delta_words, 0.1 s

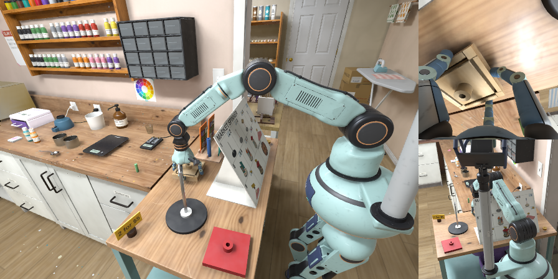R -136 579 703, 0 100 0, -96 0 -26, 95, tips 0 -75 146, 8 7 146, -69 42 146. Base. Camera 603, -2 49 87, 100 5 0

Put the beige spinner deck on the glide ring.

R up 13 near 1 tipaway 0 close 15t500518503i485489490m520486506
